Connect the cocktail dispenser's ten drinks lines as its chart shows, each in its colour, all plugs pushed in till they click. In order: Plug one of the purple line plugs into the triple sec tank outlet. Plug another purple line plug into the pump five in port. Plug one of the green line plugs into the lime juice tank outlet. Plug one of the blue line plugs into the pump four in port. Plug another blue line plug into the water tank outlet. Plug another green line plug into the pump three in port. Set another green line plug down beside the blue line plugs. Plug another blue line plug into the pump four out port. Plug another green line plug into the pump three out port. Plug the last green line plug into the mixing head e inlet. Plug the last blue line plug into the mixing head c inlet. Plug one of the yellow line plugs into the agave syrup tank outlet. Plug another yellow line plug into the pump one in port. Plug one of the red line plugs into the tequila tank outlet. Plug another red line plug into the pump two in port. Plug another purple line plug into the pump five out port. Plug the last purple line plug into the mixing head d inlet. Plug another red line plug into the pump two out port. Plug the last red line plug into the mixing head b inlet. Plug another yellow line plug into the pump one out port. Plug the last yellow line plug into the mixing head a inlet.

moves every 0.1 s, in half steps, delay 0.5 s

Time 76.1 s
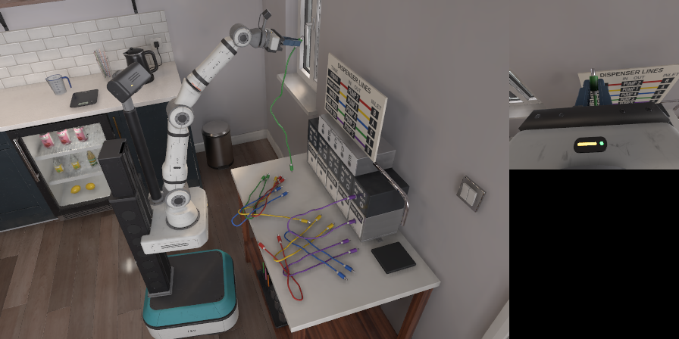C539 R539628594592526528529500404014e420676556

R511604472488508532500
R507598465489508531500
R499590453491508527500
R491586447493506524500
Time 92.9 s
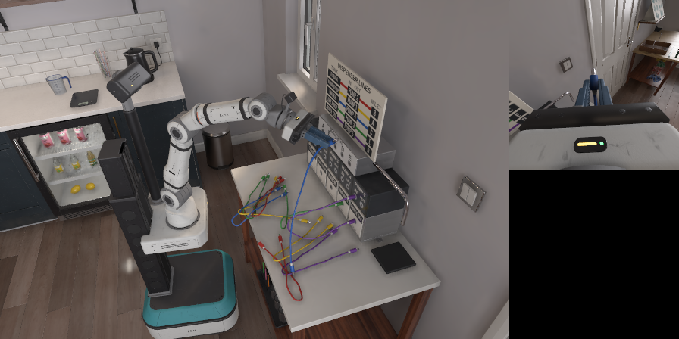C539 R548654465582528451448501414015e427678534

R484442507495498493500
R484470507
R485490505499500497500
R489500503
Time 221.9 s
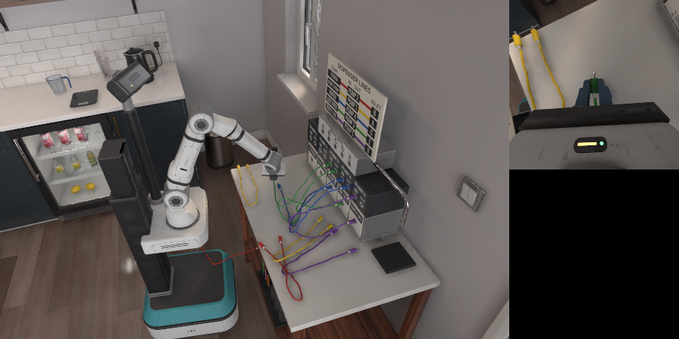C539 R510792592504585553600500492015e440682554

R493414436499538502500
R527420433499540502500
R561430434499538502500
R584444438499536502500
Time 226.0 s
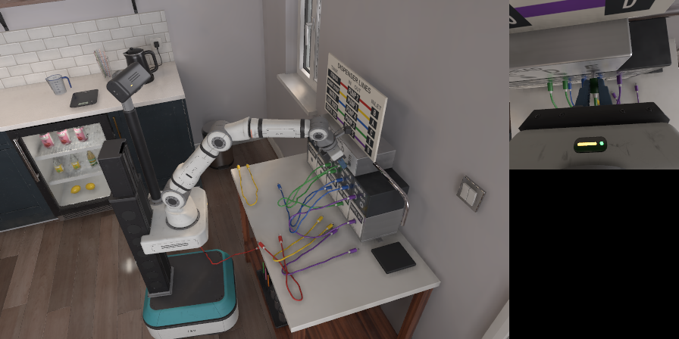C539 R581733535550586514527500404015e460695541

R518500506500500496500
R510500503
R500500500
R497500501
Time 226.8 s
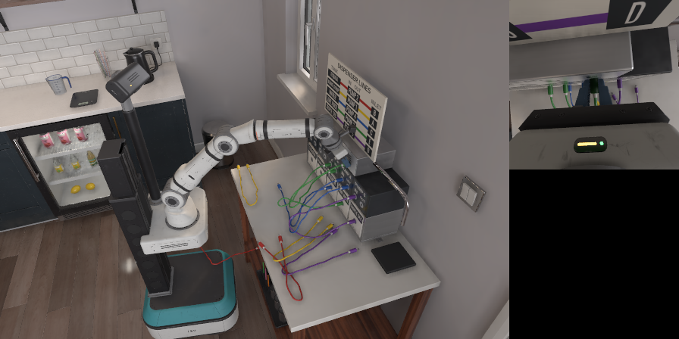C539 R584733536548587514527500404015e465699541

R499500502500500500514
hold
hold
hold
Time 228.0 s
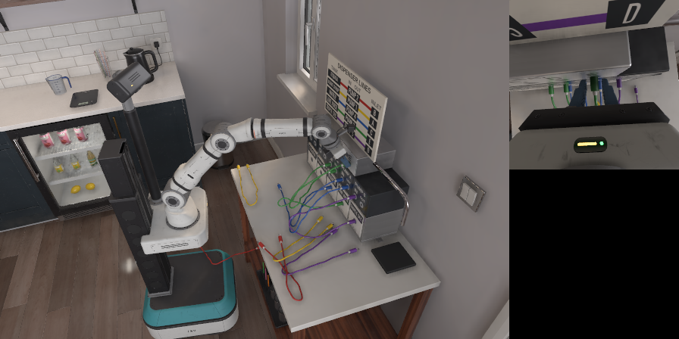C539 R582730535550586514527500404029e462696540

R415554539499430502500
R415552539499432502500
R415552536499432502500
R413552535499430502500
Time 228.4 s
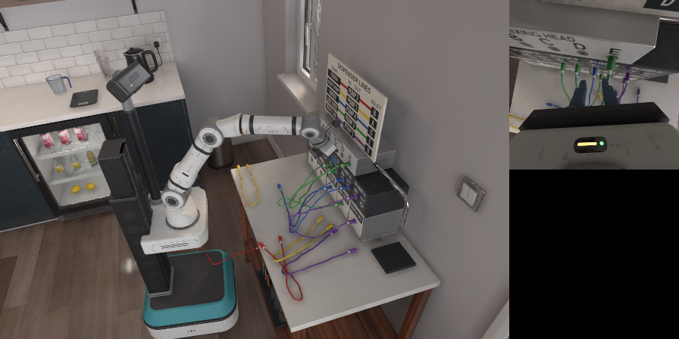C539 R567729540543586528556500417029e451688540

R413556535500430500500
R414560538500430500500
R419570544499438502500
R432586551499450502500
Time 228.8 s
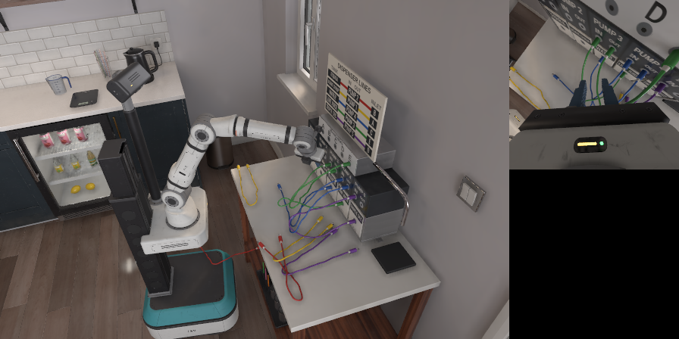C539 R551740548525586544588500452029e445685540

R448600558499468502500
R465606561499484502500
R478606561
R485602558
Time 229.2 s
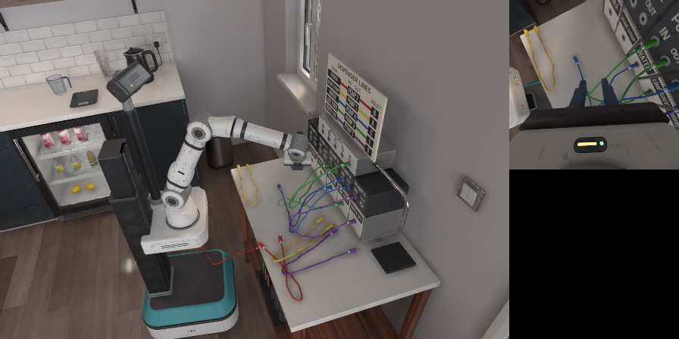C539 R533751555502586550600499497029e442683542

R486588552
R489572542
R493548528
R496524514
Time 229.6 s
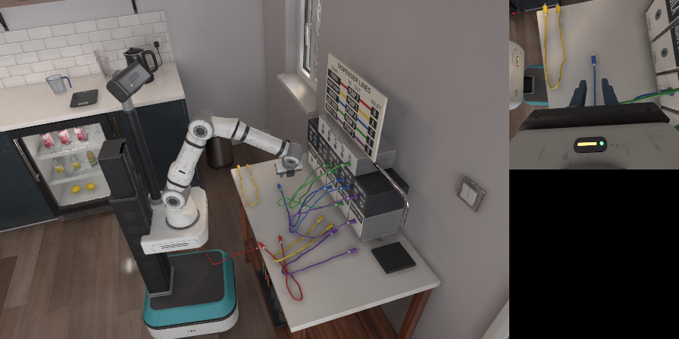C539 R522770566488587549597500523029e444684546

R498506503501500498500
hold
hold
hold
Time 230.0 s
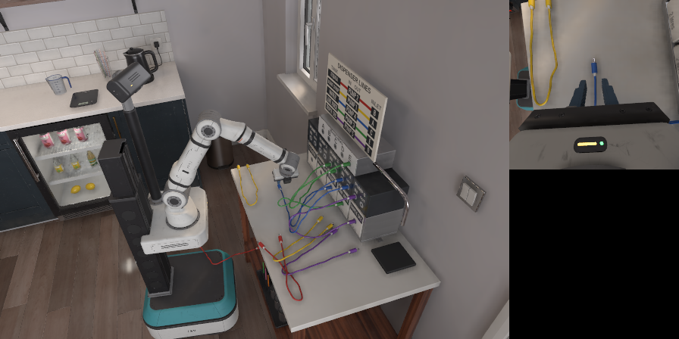C539 R520788577488587548597501523029e449687549

R498524515503500502500
R495546529506498501500
R492560534
R492550530
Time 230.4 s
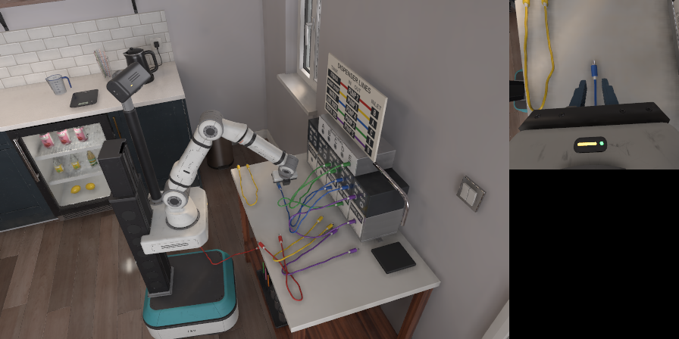C539 R519792579488587549597500523029e450687550

R493540524
R496532519502500501500
R496518511
R498506503500500500500
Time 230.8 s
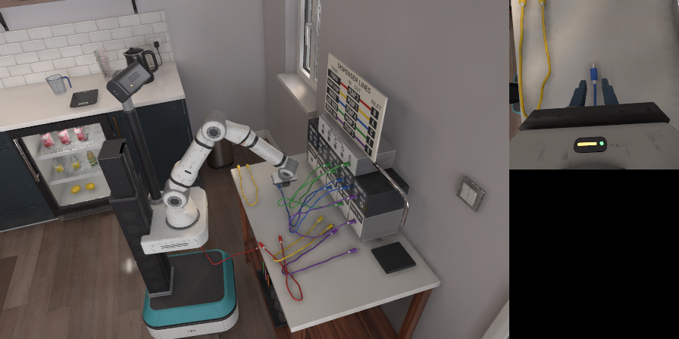C539 R519798582487585551597500524029e453689551

hold
hold
hold
hold
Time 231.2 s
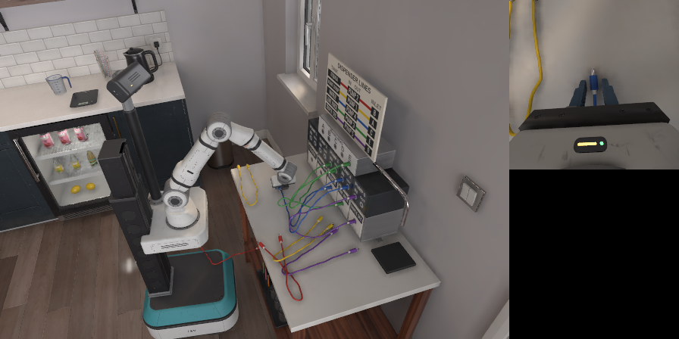C539 R518806587487585551597500524029e457692553

R500500500500500500472
hold
hold
hold
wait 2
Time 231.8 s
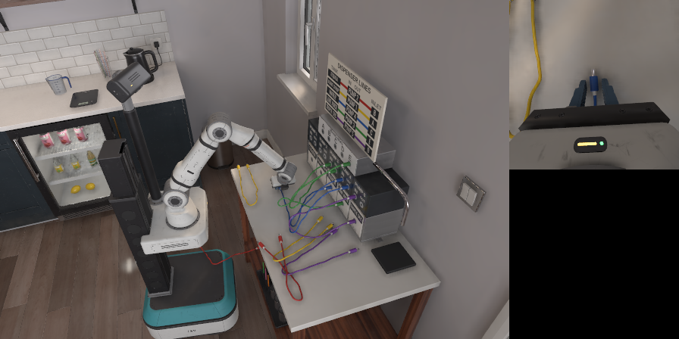C539 R518806587487585551597500524029e457692553

R501488494
R503460479
R498430464
R480412459
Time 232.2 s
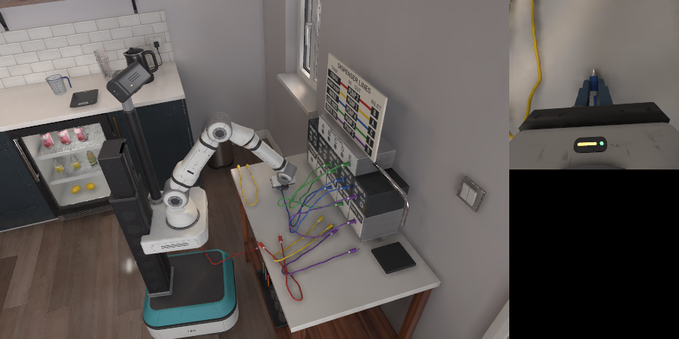C539 R518806587487585551597500524015e458692553

R460406461500502500500
R442408464500506500500
R433412464499514502500
R432418458499532502500
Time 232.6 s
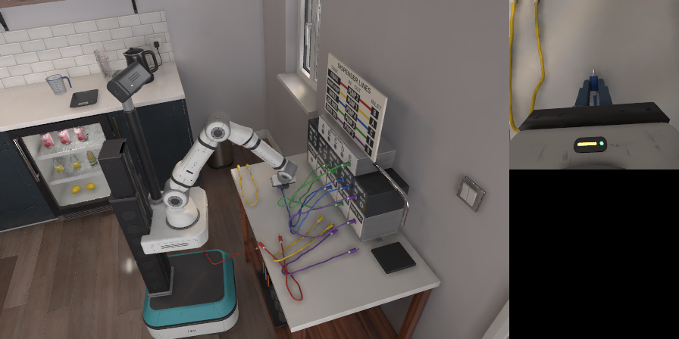C539 R518801585487585551597500524015e456691553

R439424453497550501500
R447432451497562501500
R459434451497568501500
R474428448497570501500
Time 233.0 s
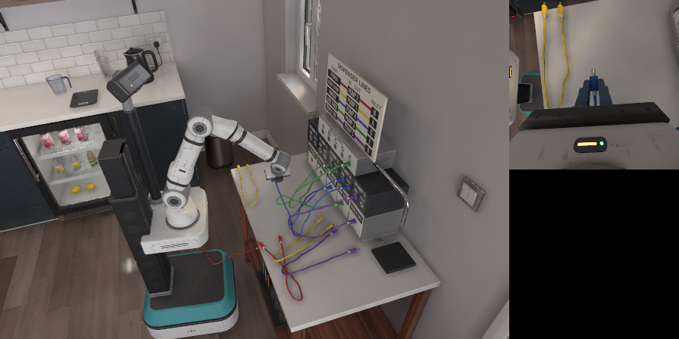C539 R510783577490585552598499521015e441682549

R486414448497570501500
R501402450497564501500
R514394455499560502500
R526390459499554502500
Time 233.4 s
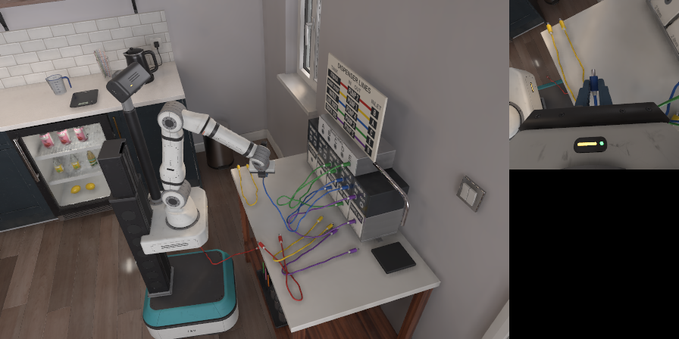C539 R498768568507586551599500486015e415674548

R536392465499548502500
R551398472500544500500
R569410480500542500500
R588430491500540500500
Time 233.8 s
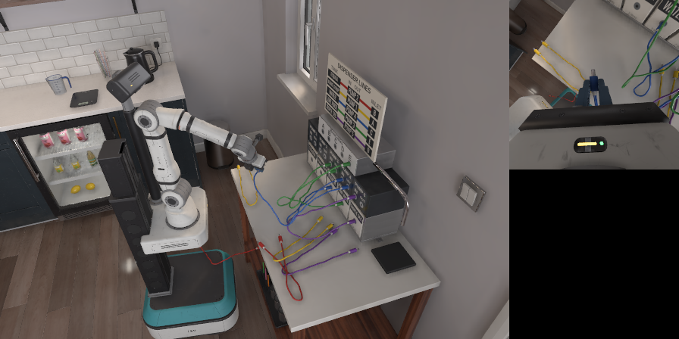C539 R496750558529586541582500443015e393673550

R605454503501534498500
R614482515501528498500
R616502523499520497500
R613518528499514497500
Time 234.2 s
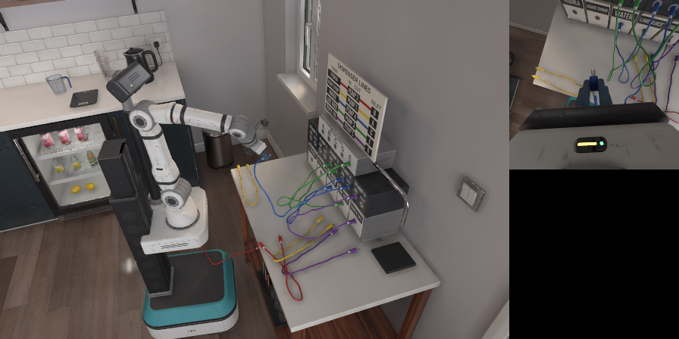C539 R503729551540587530559500419015e388674551

R611526532501512498500
R611532532501510498500
R610532533501510498500
R608532532499508497500
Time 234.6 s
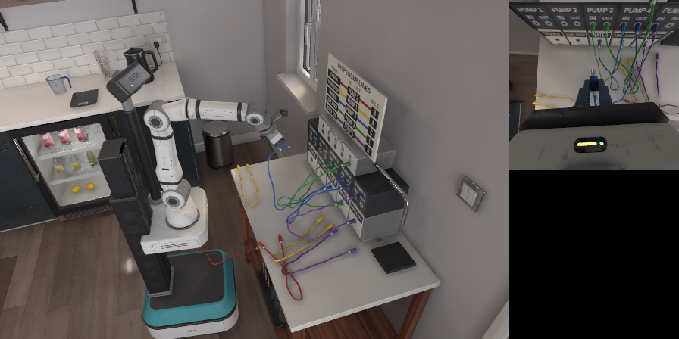C539 R524721552546587520539501408015e402673549

R600530530501506498500
R583528525501504498500
R559522518
R530512508
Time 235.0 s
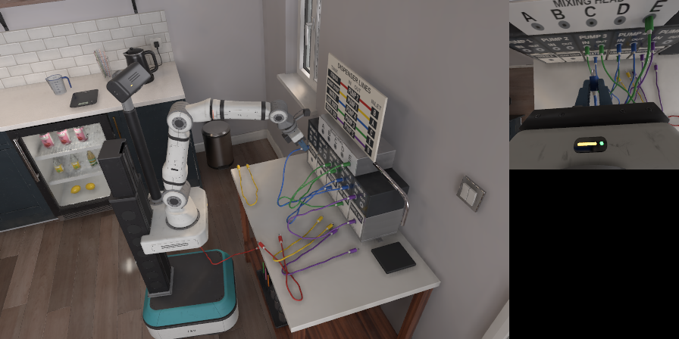C539 R546726557548586516532500405015e423676549

R511504504
hold
R500500500
hold
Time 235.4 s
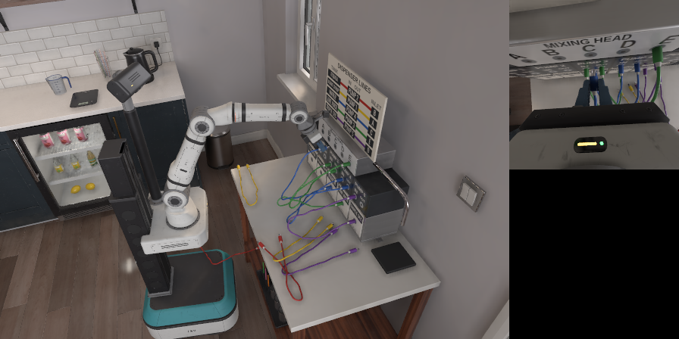C539 R565732563549586514527500404015e442683551

hold
hold
R504496505
R509494508
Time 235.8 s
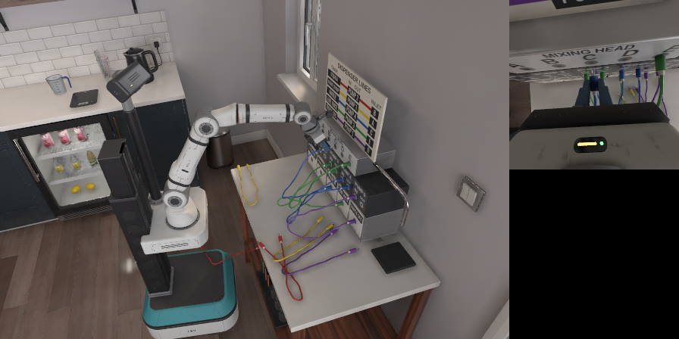C539 R568733564549586514527500404015e446685552

R514498508
R513502505
R514504504
R516504505
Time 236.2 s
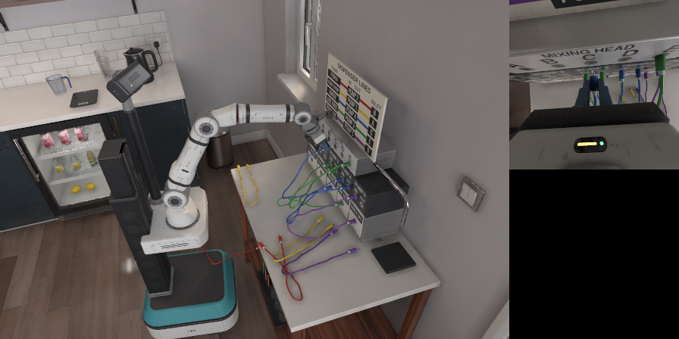C539 R568733564549586514527500404015e446685551

R518502506
R522502506
R527502506
R527502506
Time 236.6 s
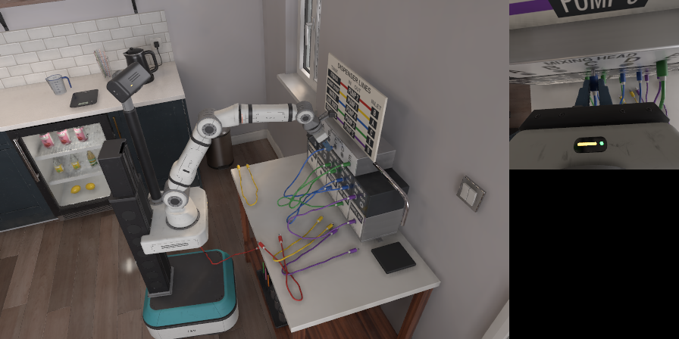C539 R570733565549586514527500404015e448686552

R524502507
hold
R508502502
R500502500
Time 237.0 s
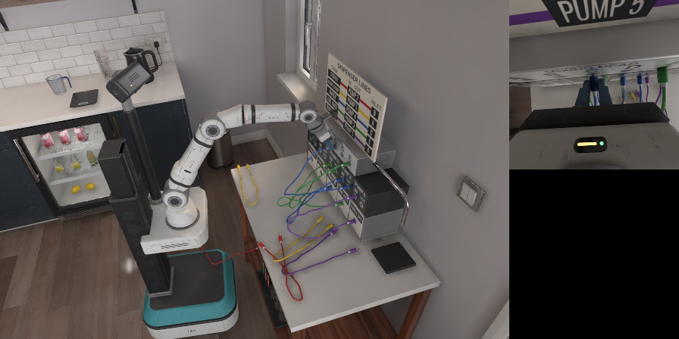C539 R573733566548586514528500404015e452688553

R498502499
hold
R498500499
hold
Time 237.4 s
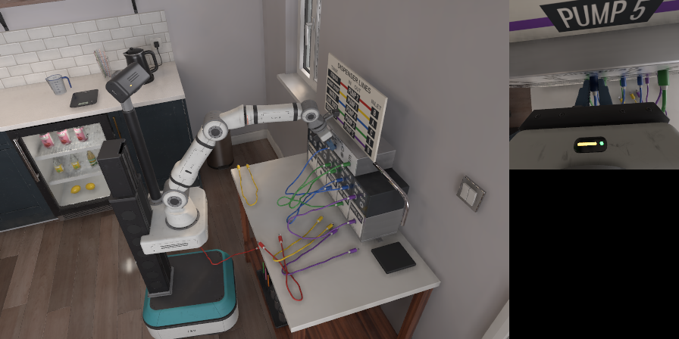C539 R574733566548587514528500404015e454690553

hold
R498500499500500500513
hold
hold
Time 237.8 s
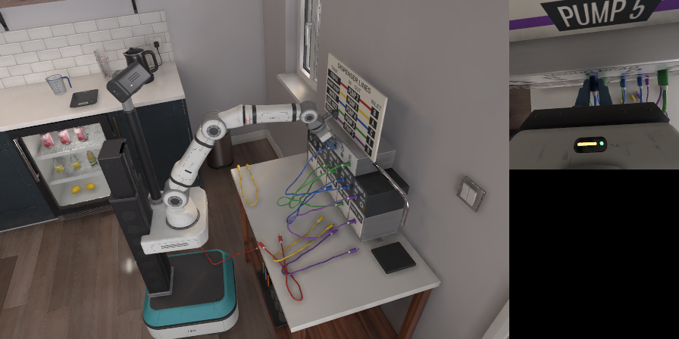C539 R574733566549586514528500404015e452689553

hold
hold
hold
R492484498
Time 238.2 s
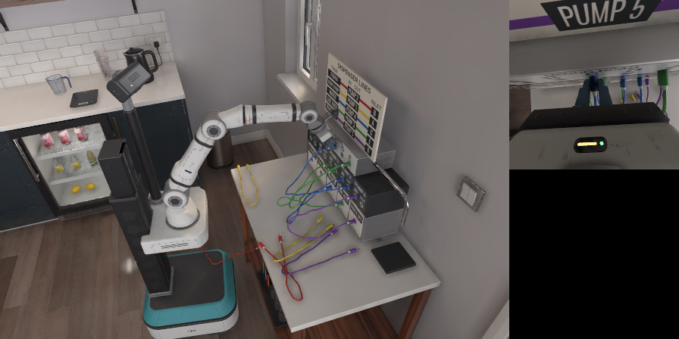C539 R574733566550586515528500404015e452689553

R478456494
R452452503500492500500
R425484526499476502500
R409528549499462502500
R403558560500456500500
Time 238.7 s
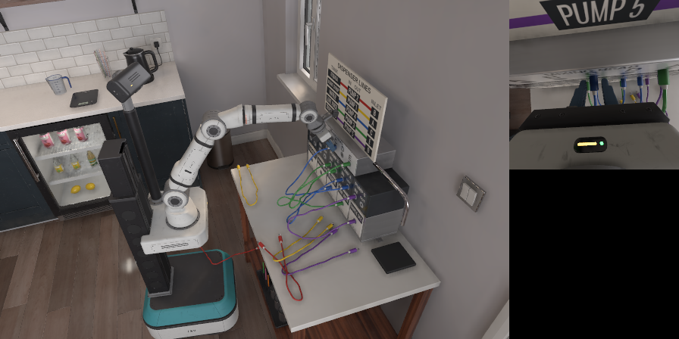C539 R574733566549586514528500404028e452689553

R404570562500454500500
R404574562499454502500
R406574563499452502500
R404574562501452503500
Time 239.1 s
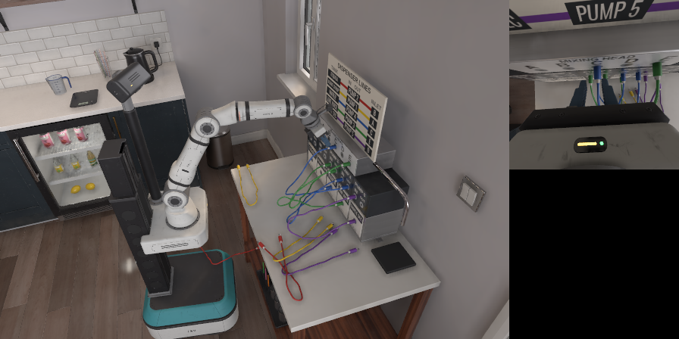C539 R565727567548586518534500406028e445684552

R404574562501452503500
R402574561499452502500
R402574561499452502500
R402572561501454503500
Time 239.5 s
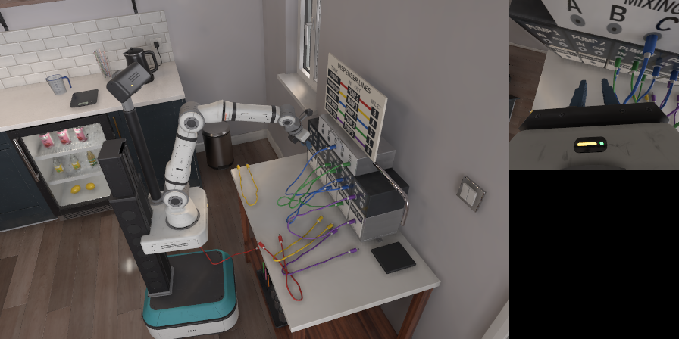C539 R547740580541586531561499421028e431678553

R403572560501454503500
R403574560500452500500
R403574560500452500500
R403574560499452502500
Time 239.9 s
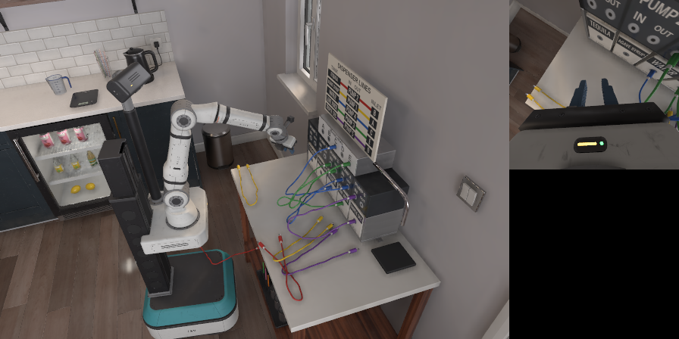C539 R528755593528586542584500445028e424676553

R405572556499454502500
R409570554500456500500
R419560548502460501500
R434548538502468501500
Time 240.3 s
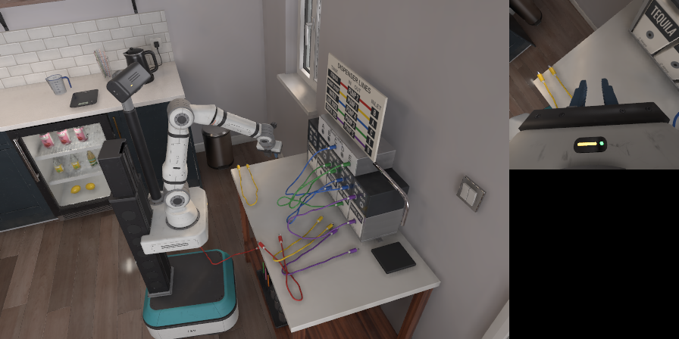C539 R508769605513587548597500475028e421676555

R456532525500478500500
R477516512
R493506505499496502500
hold
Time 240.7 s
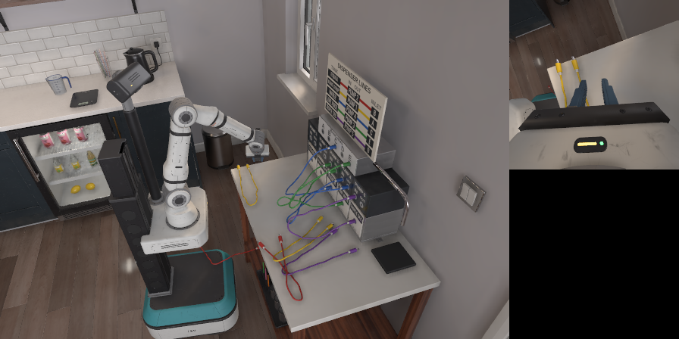C539 R489784617497587549600500506028e423677559

R500500500
hold
hold
hold
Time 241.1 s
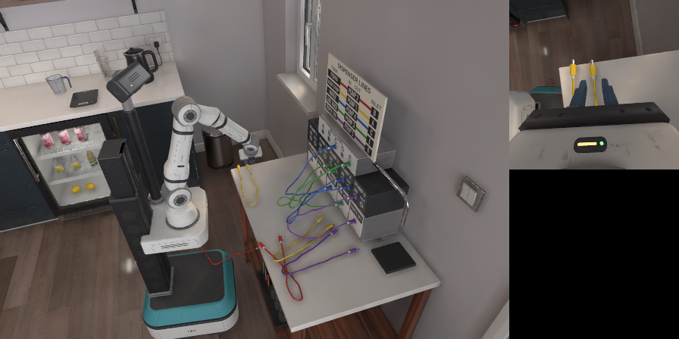C539 R480792623489587548597500523028e425678563

R495522513504498500500
R490546526507496500500
R488558532506496501500
R492550530
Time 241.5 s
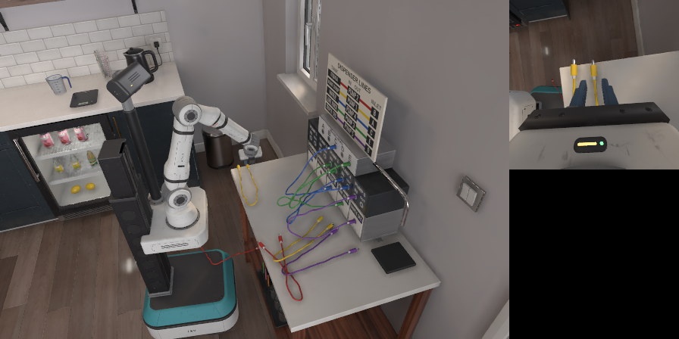C539 R479792623488587548597500523028e426678563

R494540522
R494530518
R497516510
hold
